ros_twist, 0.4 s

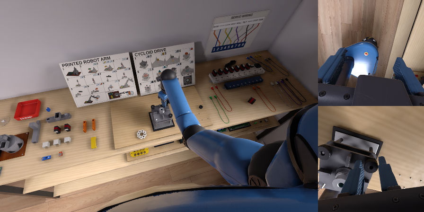R 594 -195 984, 0 0 -100, 47 -88 0, 30. L 102 548 1012, 0 1 -100, 100 -8 0, 94. Base. Head -15 57. Camera 98 -18 1758, 53 -14 -84, -26 -97 0

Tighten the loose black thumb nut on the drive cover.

right_twist: {linear: {x: 0.000, y: 0.000, z: 0.000}, angular: {x: 0.00, y: 0.00, z: 2.22}}
right_gripper: {position: 0.030}
left_twist: {linear: {x: 0.000, y: 0.000, z: 0.000}, angular: {x: 0.00, y: 0.00, z: 0.00}}
left_gripper: {position: 0.094}
cmd_vel: {linear: {x: 0.000, y: 0.000}, angular: {z: 0.000}}
head: {pan: 0.00, tilt: 0.00}
